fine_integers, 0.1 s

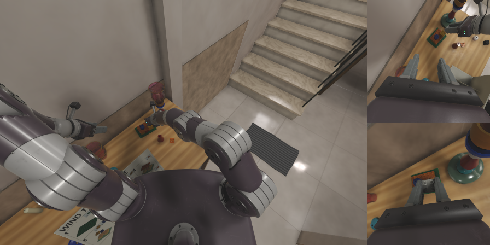R 523 205 114, 45 45 -77, 53 -83 -17, 30. L 361 388 306, 50 -21 -84, -39 -92 -1, 48. Base. Camera 11 1 888, 53 -2 -85, -3 -100 0
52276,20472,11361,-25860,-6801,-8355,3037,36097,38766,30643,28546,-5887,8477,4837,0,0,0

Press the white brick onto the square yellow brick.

52694,21019,9413,-25385,-7158,-8622,1745,36106,38786,30621,28539,-5887,8479,4837,-4,-1,-3
